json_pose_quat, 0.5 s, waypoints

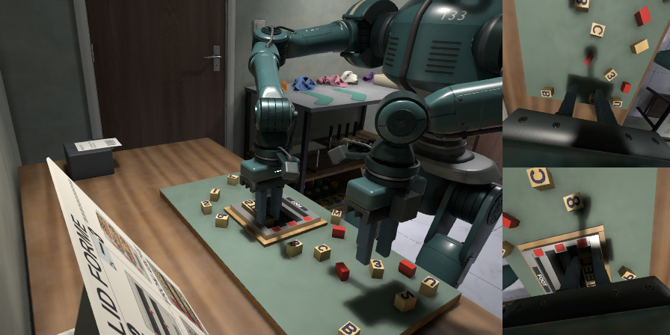R 505 3 55, 0 1 -100, 100 3 0, 23. L 468 236 104, 0 0 -100, -100 3 0, 32. Base. Camera 868 521 423, -48 -79 -39, -86 51 4
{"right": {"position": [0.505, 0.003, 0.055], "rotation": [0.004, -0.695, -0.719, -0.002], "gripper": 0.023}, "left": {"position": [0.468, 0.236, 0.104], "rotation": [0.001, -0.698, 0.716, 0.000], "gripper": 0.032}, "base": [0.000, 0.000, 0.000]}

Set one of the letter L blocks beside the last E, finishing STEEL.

{"right": {"rotation": [0.004, -0.695, -0.719, -0.003], "gripper": 0.038}, "left": {"position": [0.468, 0.235, 0.104]}}
